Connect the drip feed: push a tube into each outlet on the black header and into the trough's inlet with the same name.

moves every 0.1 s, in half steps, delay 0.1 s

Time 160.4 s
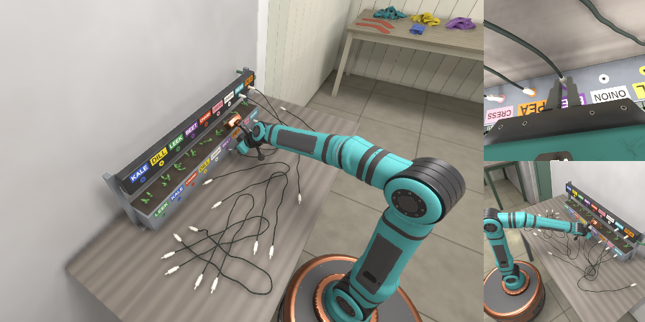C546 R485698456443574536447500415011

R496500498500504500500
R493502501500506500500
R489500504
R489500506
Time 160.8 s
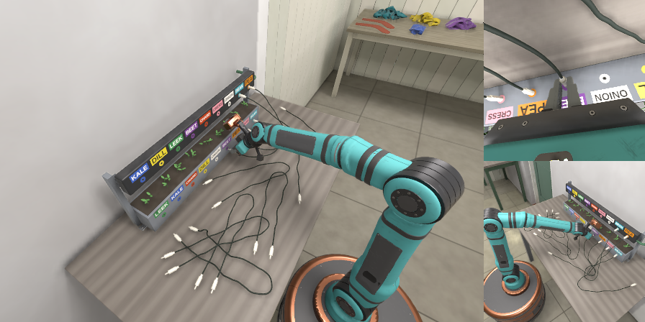C546 R484698457443574537445500416011

R486498507
R482500507
R481500509501502503500
R478502510503500503500
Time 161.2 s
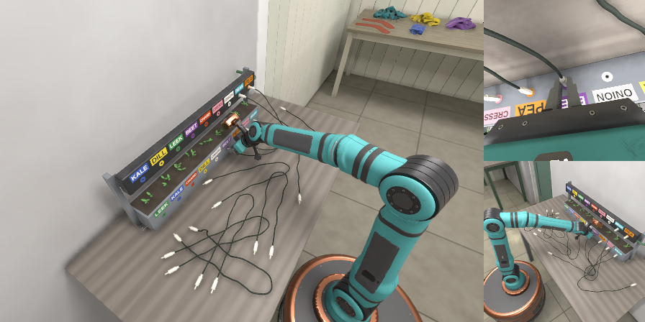C546 R482698459444574537445500417011

R473502512504500506500
R472504514506500507500
R472504514
hold
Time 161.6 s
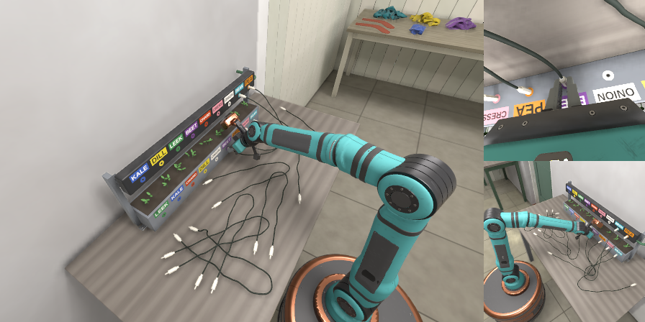C546 R481698459443573538445500417011

hold
hold
hold
hold
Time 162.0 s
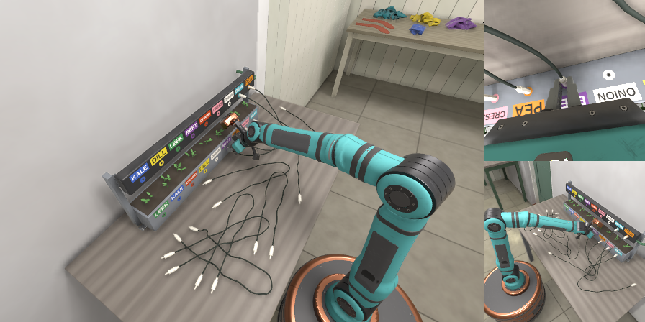C546 R480698459443573538444500417011

R490500502501500503500
R500498496498500499500
R502498495
hold
R501498494
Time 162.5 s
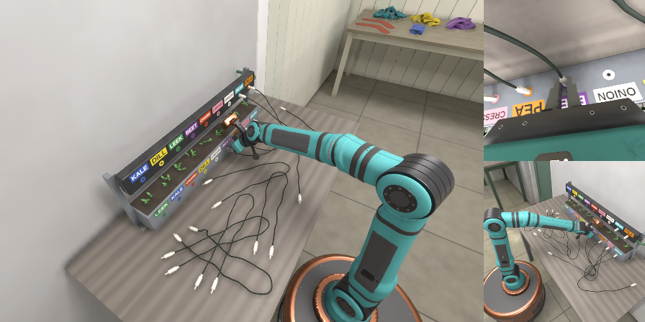C546 R480698459444573538444500417011

hold
hold
R501496494501498498517
hold
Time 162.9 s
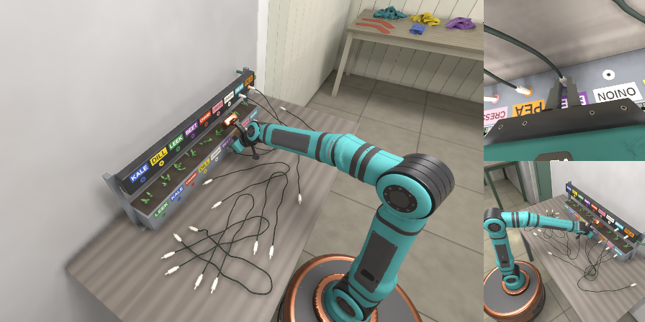C546 R480698459443573538444500417011

R502494495
R502494496
R506492492500498500500
R513484486499496502500
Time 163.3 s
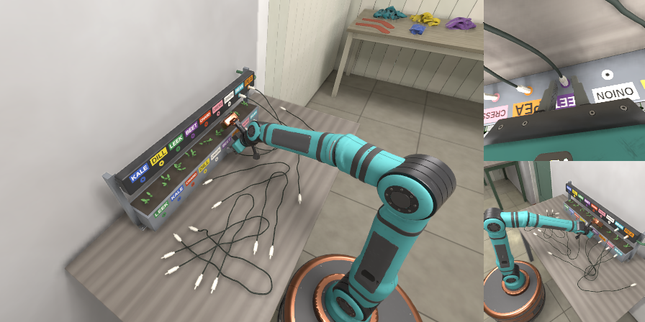C546 R481697459444574538445500417028

R526470476501492503500
R532454466504488506500
R530436452509486515500
R519420438515486526503
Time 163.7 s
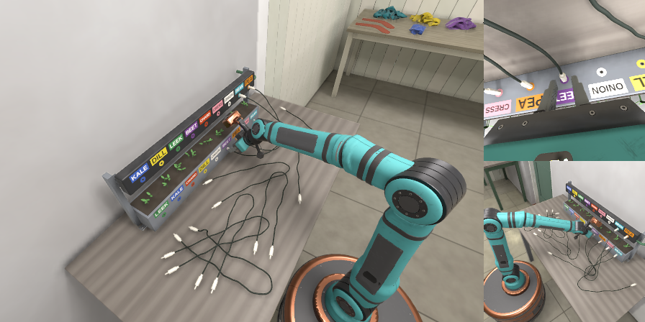C546 R485693456441572536448500414028

R500406426519486537500
R484404414523486543504
R467422402519484537500
R456450393512484527500
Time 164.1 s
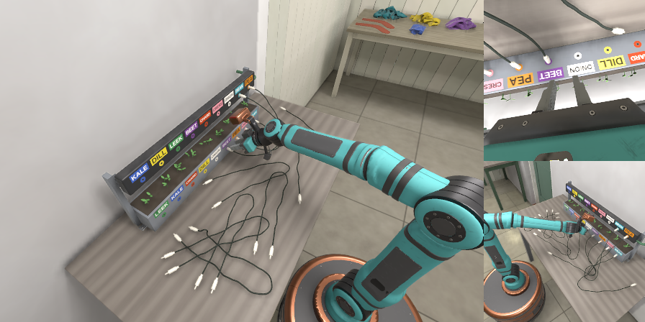C546 R485676442423552536457500410032

R448494391504482506500
R443532396495482487503
R443570411488482468500
R445592427485484456500
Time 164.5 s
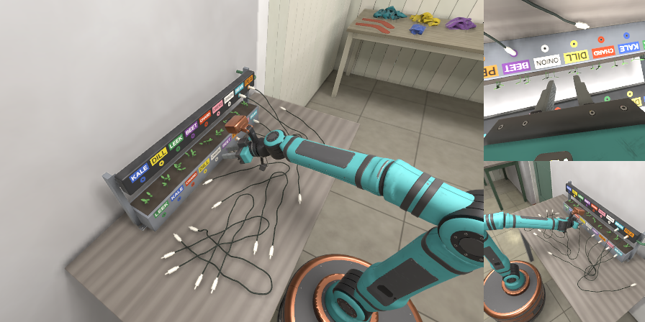C546 R477674425418548531466501406035

R448596450486484457500
R449584471490482463500
R456562491493480475500
R462540503497480488500
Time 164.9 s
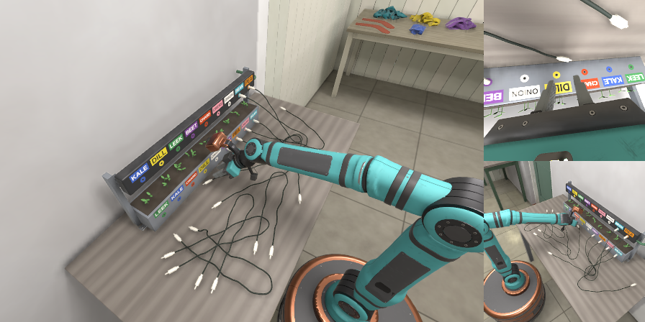C546 R467692415431570517477501403035

R473522506498486495500
R485510504500492500500
R493504501500496500500
hold
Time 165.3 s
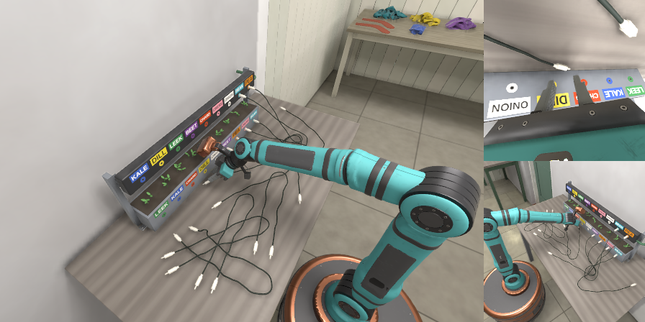C546 R462696416433573510485500401035

hold
hold
R496506498
R492516499
R485530500
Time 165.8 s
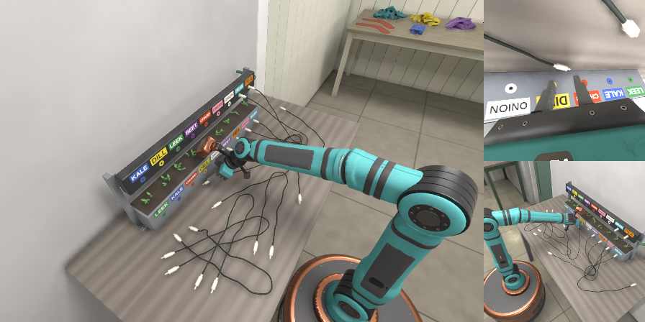C546 R462697416432573510486500401035

R479538502
R477542503501500503500
R479540504
R486528502
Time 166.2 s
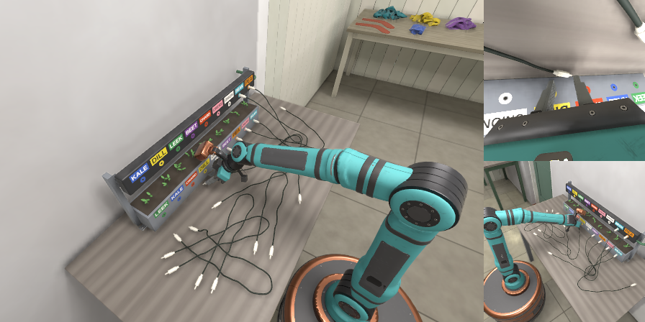C546 R458704417432573510486500401035

R491516500
hold
hold
R498500499500500500465
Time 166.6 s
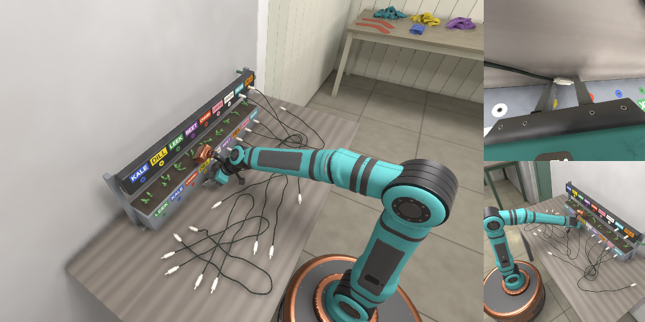C546 R457706417432572510486500401035

hold
hold
hold
hold
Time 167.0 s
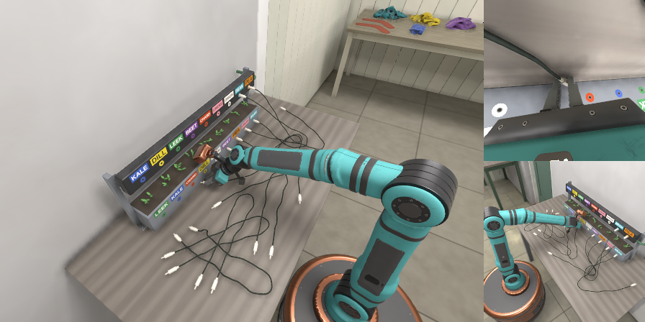C546 R457706417432572510486500401014

hold
R503496497500502500500
R510488498501506498500
R516470498501512498500
R525458498500520496500
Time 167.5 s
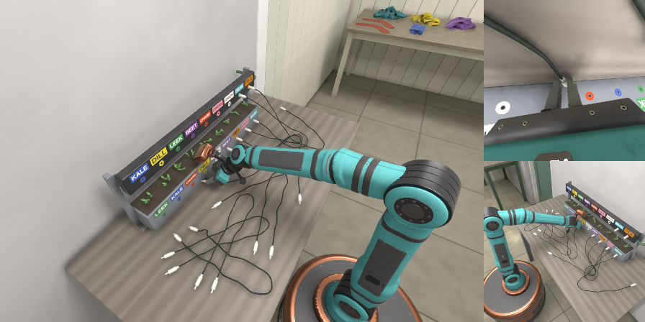C546 R458705417433573511483500401012

R549448498498524490500
R572450501497526483500
R593468513495524478500
R602482528496522481500
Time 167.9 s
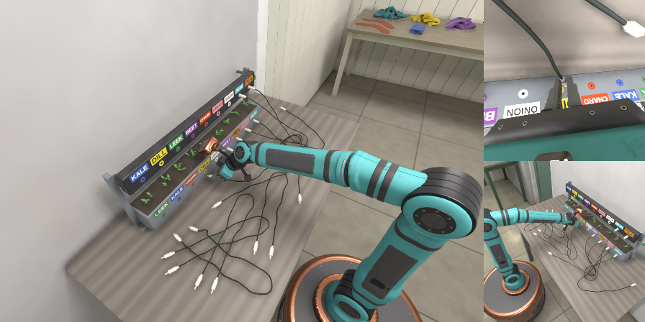C546 R469696418441578519469500405012

R585494551500522496500
R554498570506522511500
R513504578511522520500
R483508573511522520500
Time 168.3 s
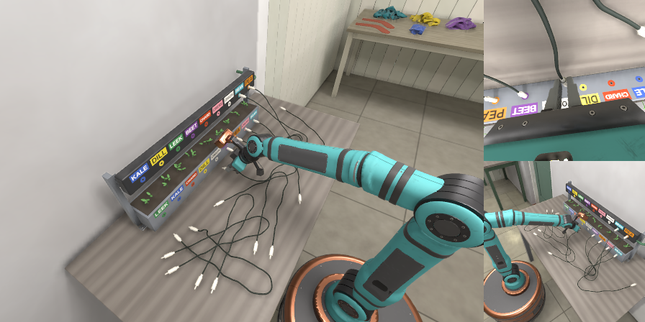C546 R481695428443578526458500409012

R465510554510520513500
R462510536506516507500
R472506518
R483504510500504500500
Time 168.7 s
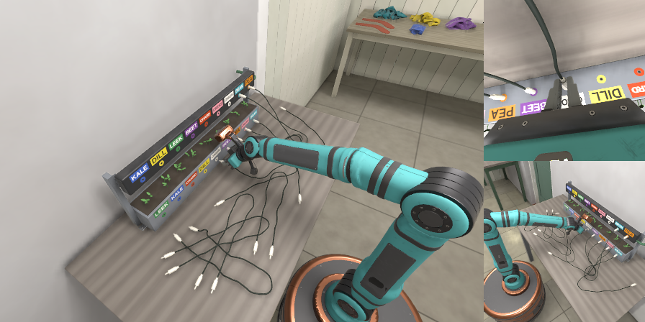C546 R475697438441572537447500415012

hold
hold
R499498497
hold
hold
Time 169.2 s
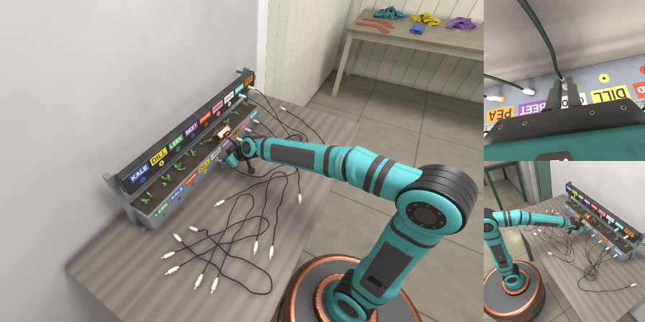C546 R474698439441572537447500415012

R496498498503502503500
R496500500504506506500
R493500501
R490500502
R485498504
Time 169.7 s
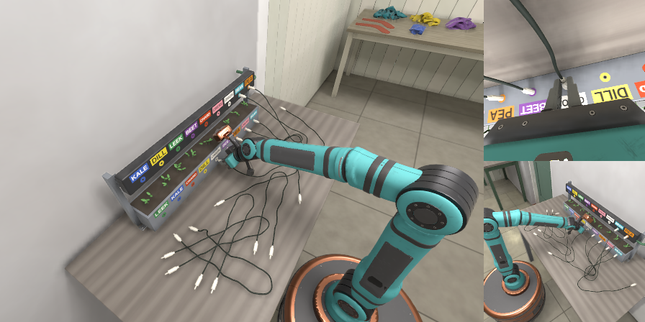C546 R473698439440570539445500417012

R482498507
R480498511503500503500
R475500513
R472502514506500507500
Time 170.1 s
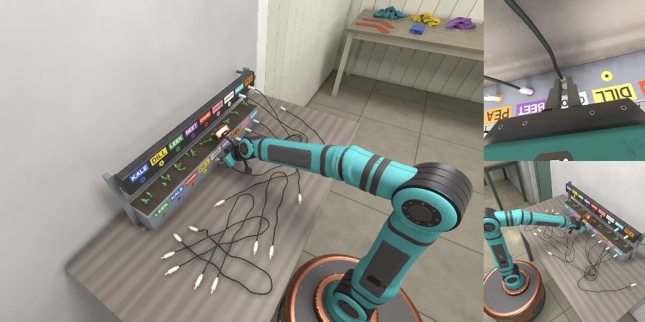C546 R471698440441570539445500417011

R469502517506500507500
R469504515
hold
hold
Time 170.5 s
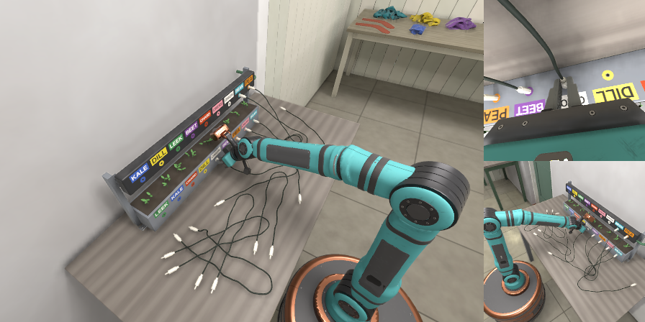C546 R470698441440569540445500417011

R490500502503500503500
R500498496500500500500
R502498495
hold
hold
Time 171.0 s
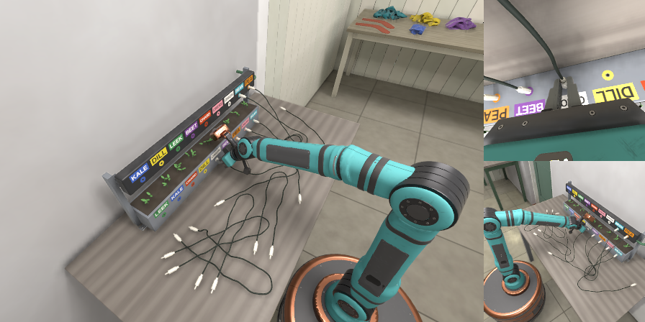C546 R470698441440570540445500417011

R500496496500500500517
hold
R500494496
R502494496500498500500
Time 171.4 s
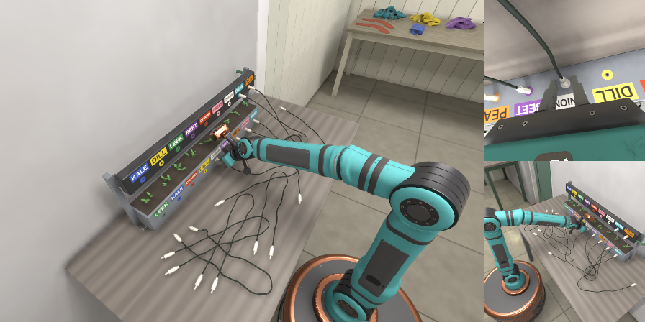C546 R470698441440570540445500417028

R506490492
R515484487500494500500
R527472475500490500500
R535460461499484497500
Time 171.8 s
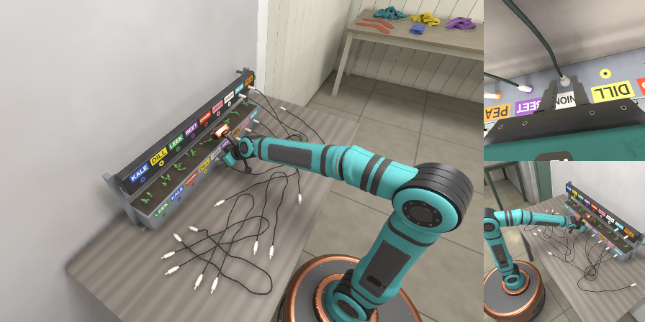C546 R472696440440570538446500416028

R538448440498476495500
R533442421494468489500
R521442398493456482500
R508448379492446474500
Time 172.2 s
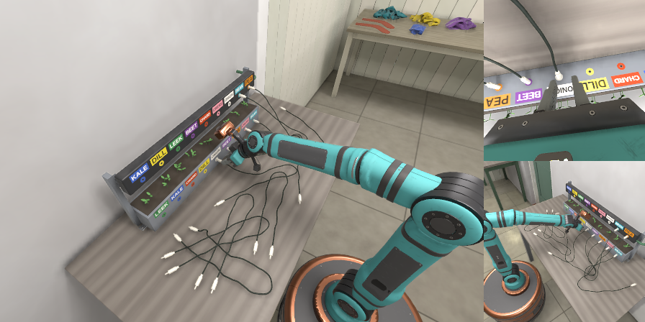C546 R478687429437573527460500408028

R495464369491440470500
R485482366493436466500
R475508373498434466500
R469532383500432465500
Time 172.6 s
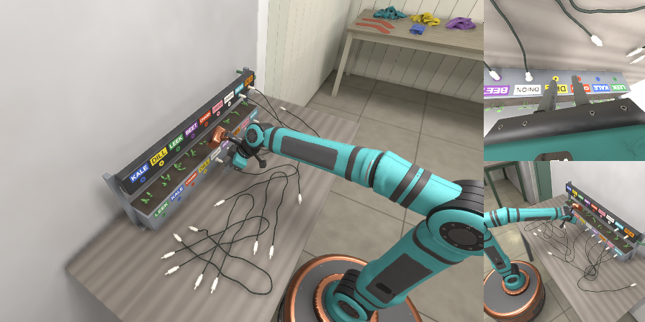C546 R478681409445583506491501400028

R467552407502438470500
R471562428503444477500
R480560456501458487500
R489550475501468494500
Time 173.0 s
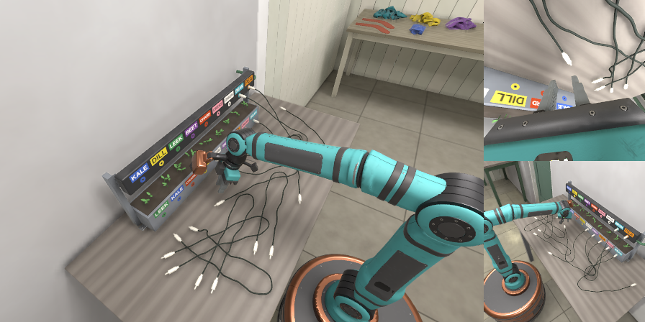C546 R473688392462592489530501404028

R496532489
R498518495500492500500
R500506496500498500500
hold
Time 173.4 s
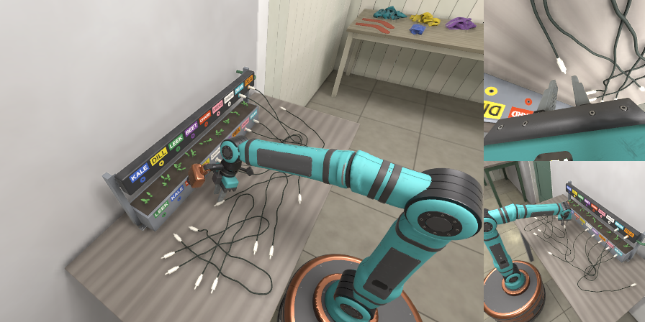C546 R471696389467593485543500410028

R499500497
hold
hold
R501508498
R503518499
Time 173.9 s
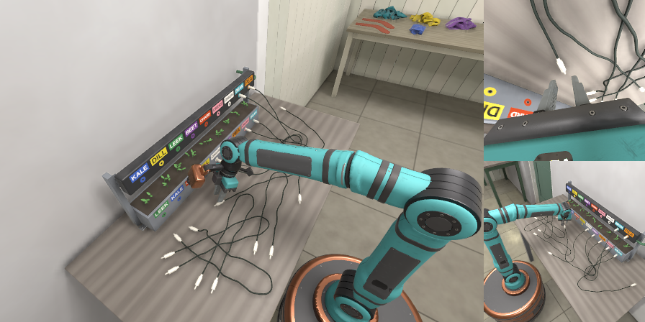C546 R471696389467593484543500410028

R504532502501498498500
R505544502502498496500
R504548502
R504544500
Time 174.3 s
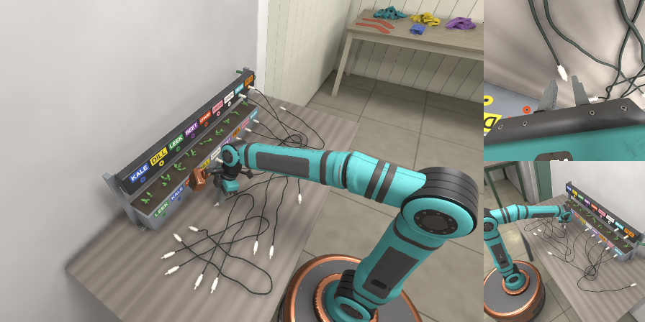C546 R472703389468594484544500410028

R501530498
R501518498
R499508497
hold
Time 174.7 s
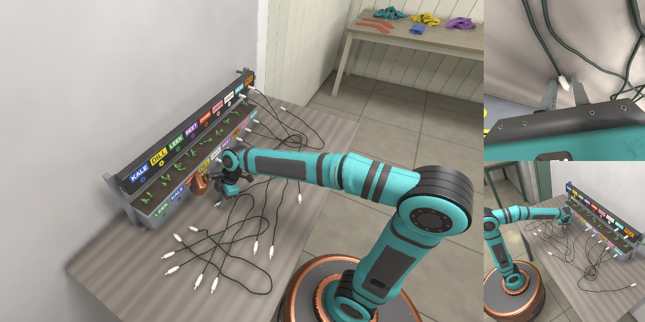C546 R472707390468594485544500410028

hold
R499500497500500500472
hold
hold
hold
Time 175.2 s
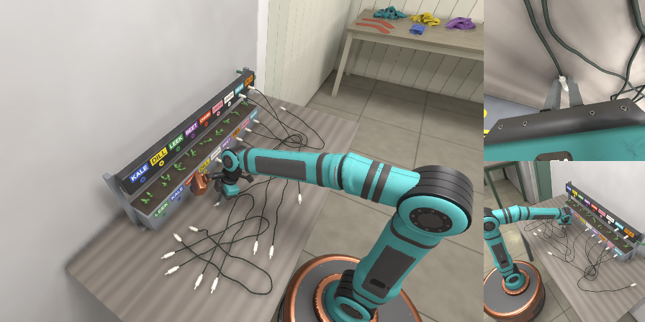C546 R472707390468594484544500410012

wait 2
R499490497500504500500
R500476500500510500500
R504452506500520500500
R512434518500526500500
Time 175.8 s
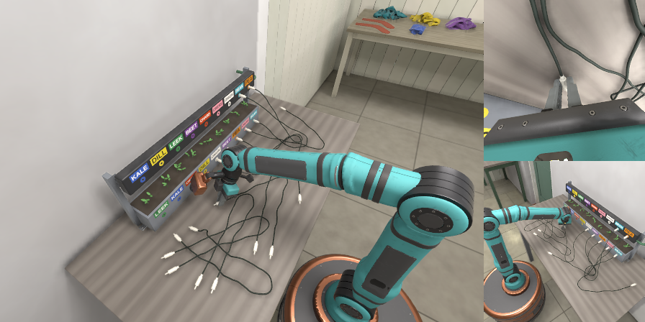C546 R472706390468594485542500409011

R522422540500532500500
R533420563500534500500
R541424584503534499500
R549428596503532499500
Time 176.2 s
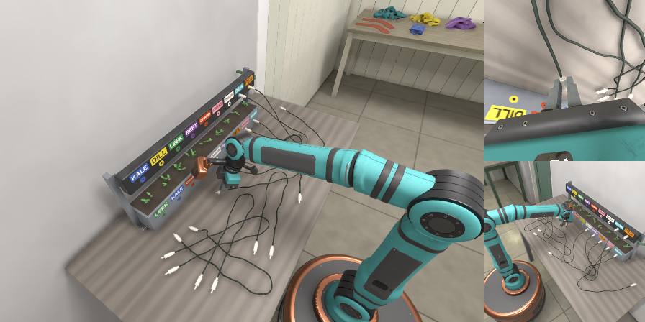C546 R477691398466593491522499402011

R548432604503530499500
R548434609500530500500
R544434609500530500500
R541434610502530501500
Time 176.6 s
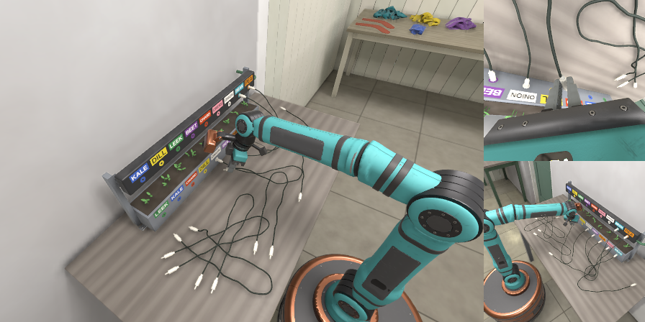C546 R485679417465593498503499400011

R538432611503530499500
R535434614503530499500
R531434617501530498500
R527434617502530501500
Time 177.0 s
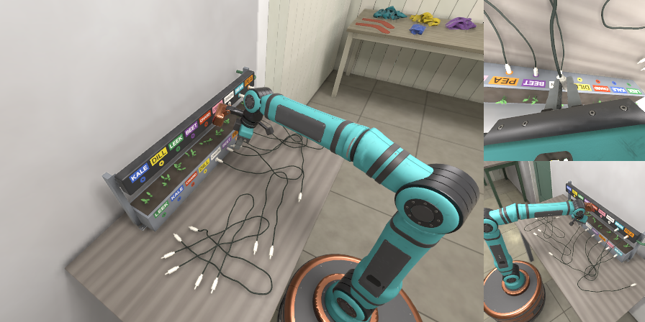C546 R492667438465593505484499401011

R525436616502530501500
R521436615502530501500
R514444611503530499500
R505454603503528499500
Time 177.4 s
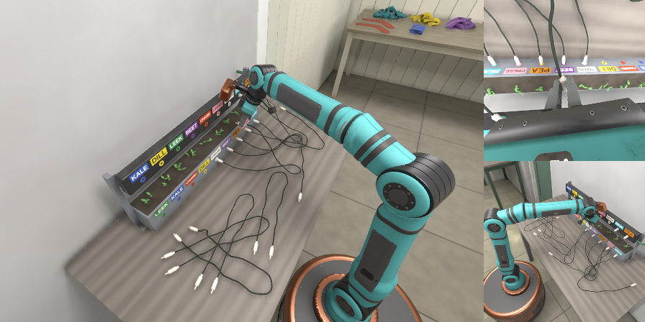C546 R496657457466593511468499405011

R487472584501526498500
R473488565500524500500
R465500544502520501500
R468506527502514501500
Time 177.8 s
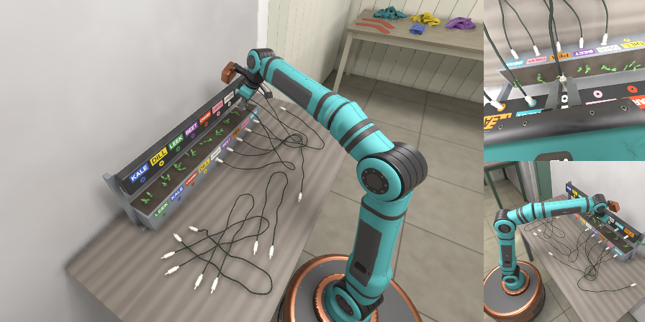C546 R494651475469594517451499413011

R478504514
R486502507
hold
hold
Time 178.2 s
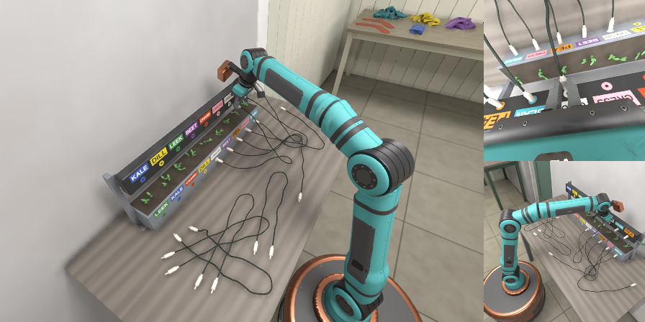C546 R490652478470593519447500415011

hold
R494500499500502500500
R489502504
R487502505
R487502505
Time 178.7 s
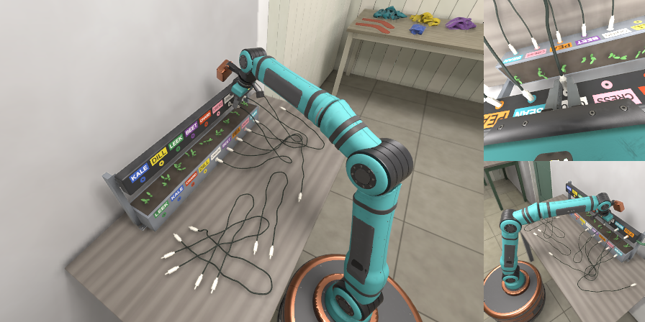C546 R489652479470593519446500416011

R484500506
R482500507
R478500510502500501500
R475500513505500504500
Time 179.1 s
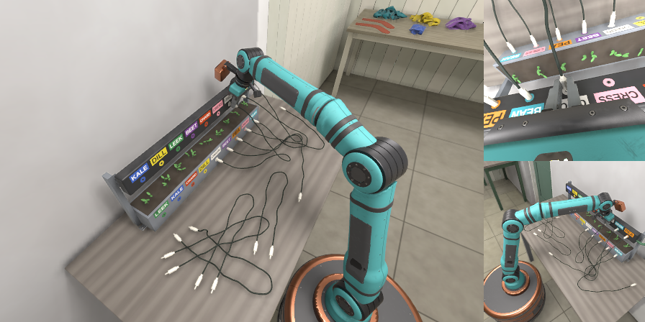C546 R487652480471594519446500416011

R472500514506500507500
R469502517
R470502517507500510500
hold
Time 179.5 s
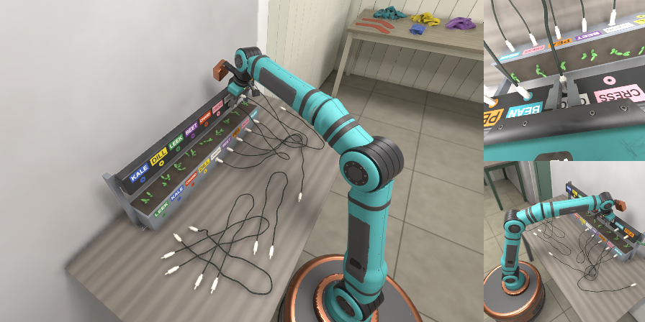C546 R485652481471594518446500416011

hold
hold
R489500504504500506500
R499498497503500503500
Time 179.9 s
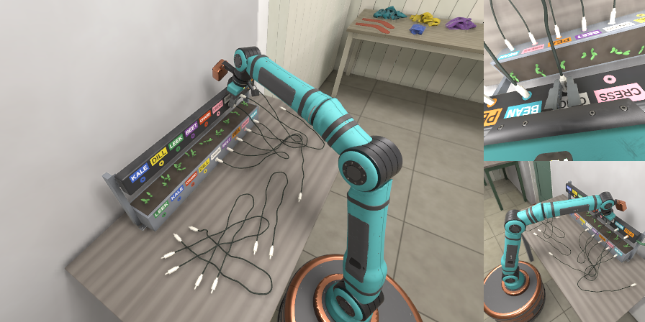C546 R485652481471594518446500416011

R502498496
hold
hold
R497496497502500501517
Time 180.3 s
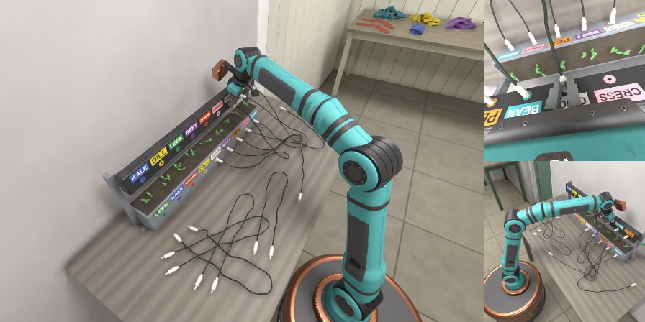C546 R485652481470594519446500416011

hold
R500494496
R502492495
R508488492502502501500
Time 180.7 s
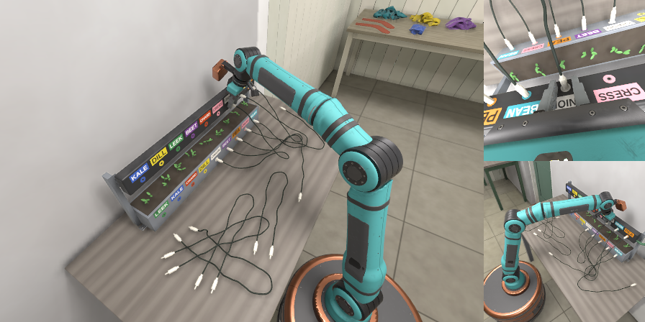C546 R485652481470594519446500416028

R514484489500504500500
R532476482500508500500
R548468480500510500500
R569468487500510500500
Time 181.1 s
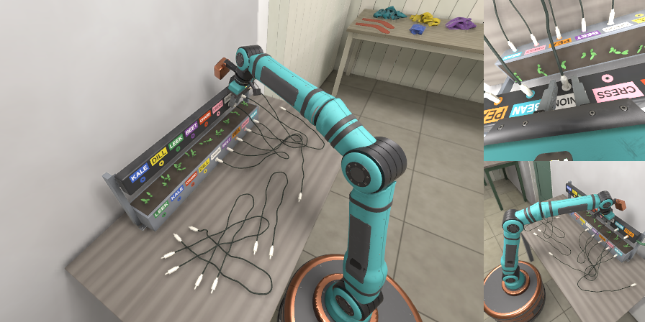C546 R488649480471594520444500417028

R587476501500508500500
R604492522
R613506541
R615518556500498500500
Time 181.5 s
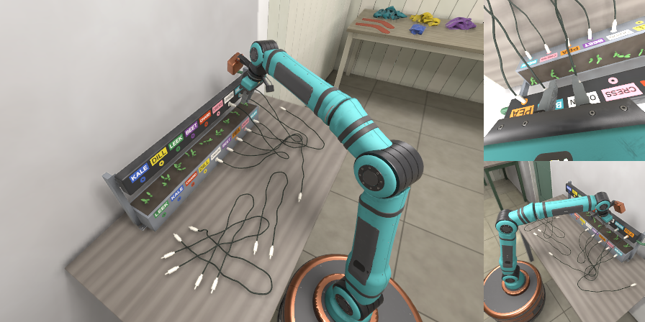C546 R503645480471593521440500420028

R612524563
R608530568501496498500
R604534572
R597540578499496497500
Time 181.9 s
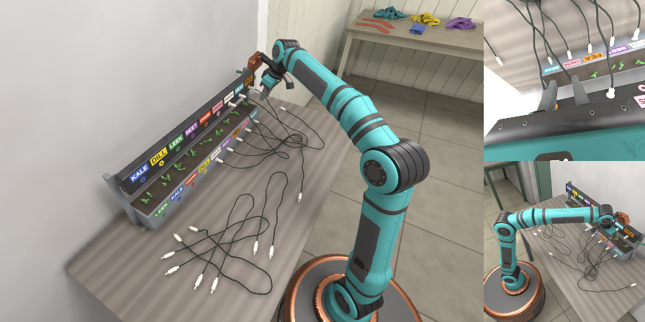C546 R525650493471593521442500419028

R592546583
R584554587
R576558591501498498500
R568562594
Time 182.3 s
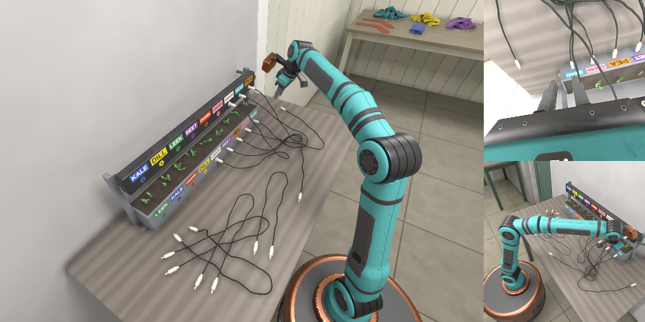C546 R542659508471594519443499418028

R560566597501496498500
R553570598
R546572599
R537574599500498500500
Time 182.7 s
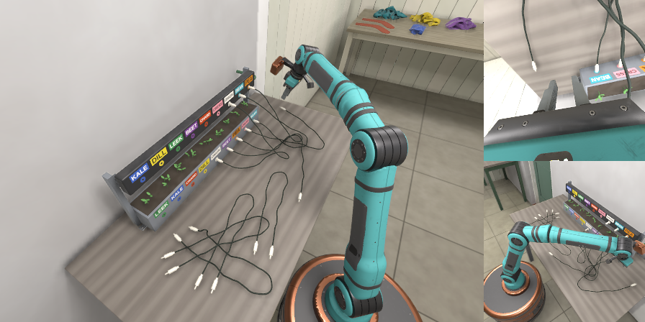C546 R552671526471594519444500417028

R532576600
R524578589501502498500
R518576574501506498500
R512564547503510499500
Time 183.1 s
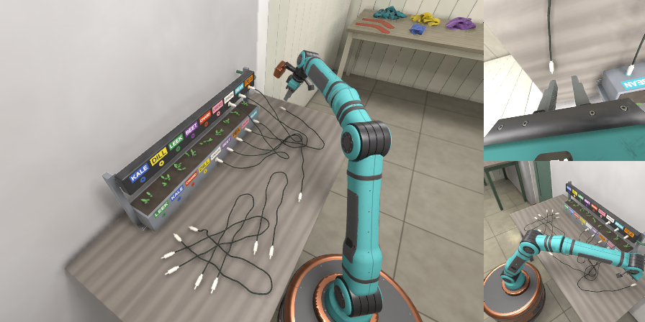C546 R557684542471594518445499417028

R509554528502514501500
R504534511502512501500
R501520503500508500500
R499508497
